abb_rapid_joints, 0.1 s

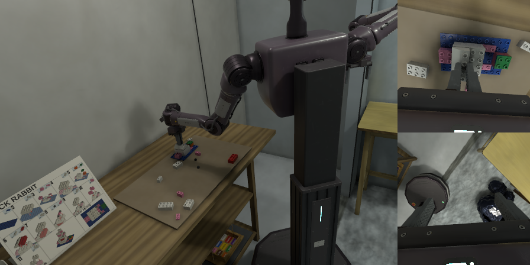R joints 0 113 -14 107 -70 18 108, 369 -491 299, 0 0 -100, 0 -100 0, 110. L joints 22 14 46 68 -64 -97 -113, 462 502 93, 0 0 -100, 77 -64 0, 9. Torso joints 856. Base. Camera -957 487 864, 89 -6 -46, -15 -98 -15
T_ROB_R: MoveAbsJ [0.1,112.8,-14.1,107.4,-69.8,17.7,107.8], vmax, fine, tool0;
T_ROB_R: g_MoveTo 110.0;
T_ROB_L: MoveAbsJ [22.3,14.5,45.8,67.7,-63.9,-96.9,-113.4], vmax, fine, tool0;
T_ROB_L: g_MoveTo 8.6;
Set_torso [855.9];
Set_base [0.0,0.0,0.0];

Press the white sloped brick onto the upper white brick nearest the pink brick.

T_ROB_L: MoveAbsJ [22.0,14.6,45.4,67.6,-63.7,-96.2,-113.2], vmax, fine, tool0;
T_ROB_L: g_MoveTo 0.0;
